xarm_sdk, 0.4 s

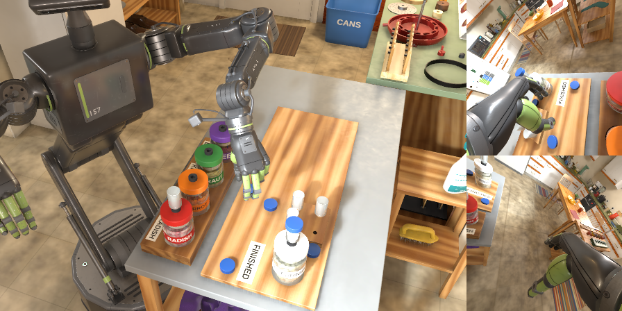R 359 -352 281, 0 0 -100, 100 0 0, 96, tips 15 -12 123, 21 106 124, 4 106 125, -13 107 122, -28 104 102. L 551 103 188, 0 0 -100, -95 32 0, 49, tips 15 -15 124, 24 -79 126, 6 -79 126, -10 -40 66, -21 -39 59. Base. Camera 1112 -414 991, -56 48 -68, 65 76 0
right.set_servo_cartesian([359.1, -351.8, 281.0, -179.9, -0.1, 90.0])
right.set_gripper_position(850)
right.move_thumb(14.9, -12.0, 123.1)
right.move_index(21.1, 105.6, 124.2)
right.move_middle(3.9, 106.3, 125.3)
right.move_ring(-12.5, 106.7, 121.6)
right.move_little(-28.2, 104.4, 102.2)
left.set_servo_cartesian([550.8, 103.5, 187.7, 179.8, 0.1, -108.6])
left.set_gripper_position(434)
left.move_thumb(14.8, -14.6, 124.2)
left.move_index(23.7, -78.5, 125.7)
left.move_middle(6.1, -78.7, 125.6)
left.move_ring(-9.7, -40.2, 65.8)
left.move_little(-21.4, -38.8, 59.4)
base.move(0.0, 0.0, 0.0)

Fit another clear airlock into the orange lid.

right.set_servo_cartesian([359.3, -351.6, 280.8, -179.9, -0.1, 90.0])
left.set_servo_cartesian([614.1, 173.7, 153.8, 180.3, 0.3, -102.5])
left.set_gripper_position(433)
left.move_thumb(14.9, -14.7, 124.2)
left.move_index(23.6, -78.4, 125.7)
left.move_middle(6.1, -78.6, 125.7)
left.move_ring(-9.7, -40.2, 66.0)
left.move_little(-21.2, -38.8, 59.5)
base.move(-0.1, -0.1, 0.0)
